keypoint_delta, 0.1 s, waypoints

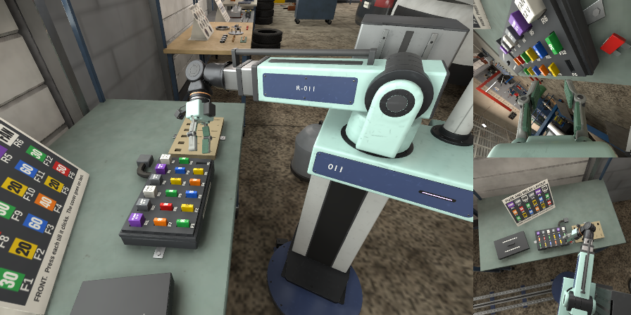R -108 415 576, 1 69 -72, 55 60 58, 45. Base. Camera 537, 0 62 79, 100 0 0

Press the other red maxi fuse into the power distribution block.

R499487500541526516471526544 B501500500
